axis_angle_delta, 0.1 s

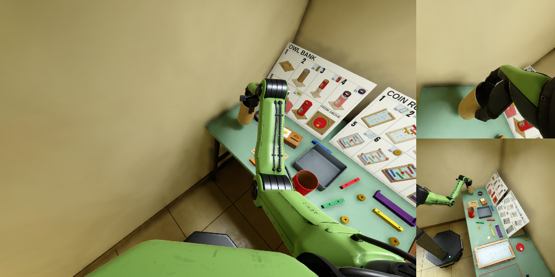R 668 -119 193, 13 1 -99, 99 9 13, 63, tips 15 9 124, 24 86 125, 6 87 125, -10 42 56. Base. Camera 121 6 722, 56 5 -83, 9 -100 0

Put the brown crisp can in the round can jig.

position: 0.0 0.0 0.0; gripper: 4.8; thumb: 0.1 1.9 -0.2; index: -0.1 -1.0 -0.1; middle: 0.0 -1.0 -0.2; ring: 0.0 -0.1 0.0
base: -1.7 0.0 -2.1
